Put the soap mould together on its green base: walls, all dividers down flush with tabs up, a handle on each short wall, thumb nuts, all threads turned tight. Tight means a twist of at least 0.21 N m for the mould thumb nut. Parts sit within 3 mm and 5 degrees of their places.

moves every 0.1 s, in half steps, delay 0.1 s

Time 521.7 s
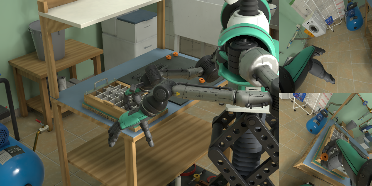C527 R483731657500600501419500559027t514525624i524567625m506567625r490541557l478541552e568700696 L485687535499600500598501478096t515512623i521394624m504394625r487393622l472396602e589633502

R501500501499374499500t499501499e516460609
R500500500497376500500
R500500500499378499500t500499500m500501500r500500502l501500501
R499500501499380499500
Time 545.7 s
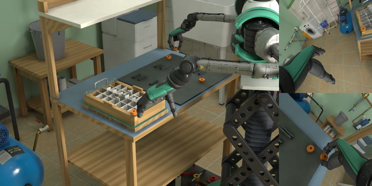C527 R544738852501600501414501551022t515526624i524563625m506565626r490541557l478542551e626673786 L507686577499600500598501478096t515512623i521394624m504394625r487393622l472396602e610633543

R491458449499478499500e533476510
R489472435499472499500i500495498r500501499
R487480422499468499500
R483484412500464500500
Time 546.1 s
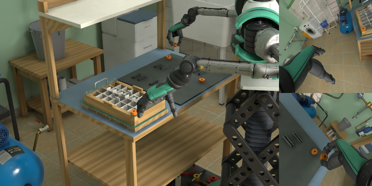C527 R542730842502600501408501538022t515526624i524563625m507564625r490542556l478542551e632669787 L507687577499600500598501478096t515512623i521394624m504394625r487393622l472396602e610633543

R483482407500462500500t500512497i499496499
R483482404497460500500
R483482404497460500500
R481484405497460500500
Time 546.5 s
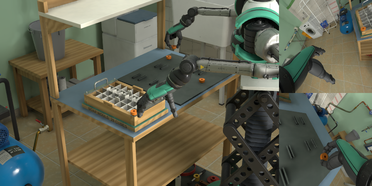C527 R538726824502600502401501513022t515526624i524563625m507564625r490543556l478542551e637668787 L507686577499600500598501478096t515512623i521394624m504394625r487393622l472396602e610633543

R483484407500460500500
R483484404500460500500
R483484404497460500500
R481484405497460500500
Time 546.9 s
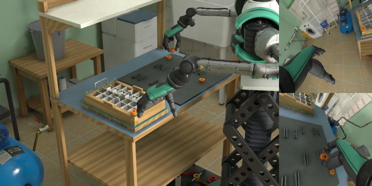C527 R535723804501600502401502484022t515526624i524563625m507564625r490543556l478542551e638668787 L507686577499600500598501478096t515512623i521394624m504394625r487393622l472396602e610633543

R483486407497460500500
R483488407500460500500
R483488407500460500500
R481490405497460500500
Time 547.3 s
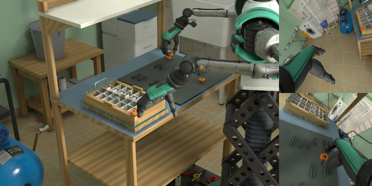C527 R531720785501600502410502457022t515526624i524563625m507564625r490543556l478542551e634669787 L507686577499600500598501478096t515512623i521394624m504394625r487393622l472396602e610633543

R481492405497460500500
R483492407499460501500
R483492407500462500500
R483494407499462499500
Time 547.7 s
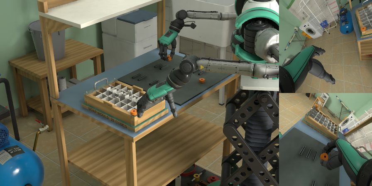C527 R527718765501600502426501433022t515526624i524563625m507564625r490543556l478542551e626672786 L507686577499600499598501478096t515512623i521394624m504394625r487393622l472396602e610633543

R483496407499460499500
R483498407499460501500
R483498407499462501500
R483498407500462500500
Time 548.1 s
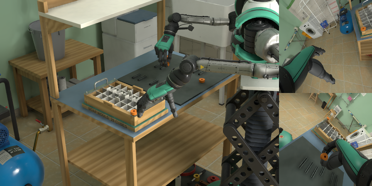C527 R523717745501600501448502415022t515526624i524563625m507564625r490543556l478542551e614678782 L507686577499600499598501478096t515512623i521394624m504394625r487393622l472396602e610633543

R483498407499460499500
R481500408499460499500
R483502407499462501500t502512497
R483502407499462501500
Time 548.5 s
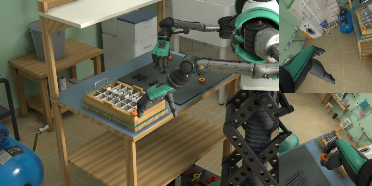C527 R520717726501600501474501404022t515526624i524563625m507564625r490543556l478542551e600683774 L507686577499600499598501478096t515512623i521394624m504394625r487393622l472396602e610633543

R483500407500460500500
R481500405500460500500
R483502410500464500500
R484502419500468500500
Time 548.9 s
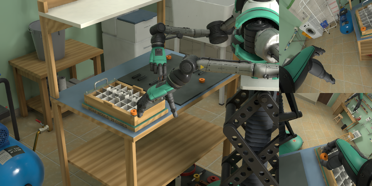C527 R516718706501600501502501400022t516526624i524563625m507564625r490543556l478542551e585685763 L507686577499600499598501478096t515512623i521394624m504394625r487393622l472396602e610633543

R487510434499472501500
R490528448499478501500
R493542465500486500500
R497544483
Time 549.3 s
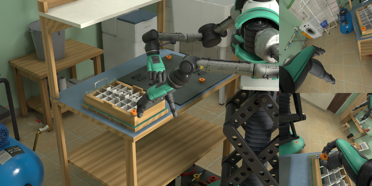C527 R513721692501600501523501403022t516526624i524563625m507564625r490543556l478542551e576684753 L507686577499600500598501478096t515512623i521394624m504394625r487393622l472396602e610633543

R500534494499498501500
R501518501t500512497i500496499m499493497
hold
hold
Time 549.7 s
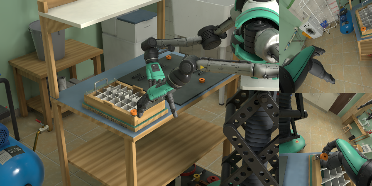C527 R513728689500600501526501403022t516526624i524563625m506564625r490543556l478542551e575685750 L507686577499600500598501478096t515512623i521394624m504394625r487393622l472396602e610633543

hold
hold
R500500500
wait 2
R503500500
R507500501
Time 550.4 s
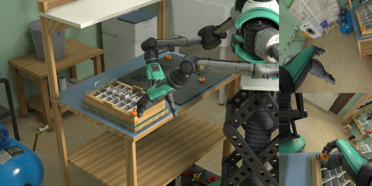C527 R513728690500600501526501403022t516526624i524563625m506564625r490543556l478542551e575685750 L507686577499600500598501478096t515512623i521394624m504394625r487393622l472396602e610633543

R510500504
R511500506
R511498506
R510500504
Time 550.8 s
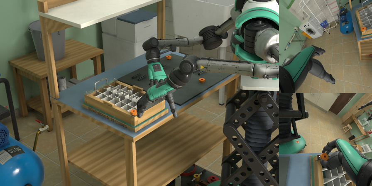C527 R515728690500600501526501403022t516526624i524563625m506564625r490543556l478542551e577686751 L507686577499600500598501478096t515512623i521394624m504394625r487393622l472396602e610633543

R506502503
R504506501t499512497
R501506501
R500508500
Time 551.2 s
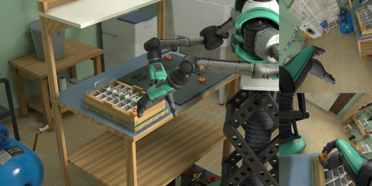C527 R516729691500600501526501403022t515527624i524563625m506564625r490543556l478542551e578687752 L507686577499600500598501478096t515512623i521394624m504394625r487393622l472396602e610633543

R500506500500502500500
R501506499
R500504500
R500504500
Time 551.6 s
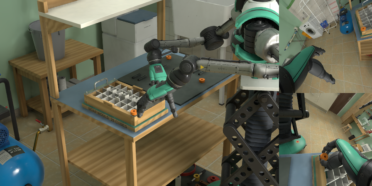C527 R516730691500600501525501403022t514527624i524563625m506565625r490543556l478542551e579687752 L507686577499600500598501478096t515512623i521394624m504394625r487393622l472396602e610633543

R500504500
hold
R500500500
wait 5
R497500500500548500500
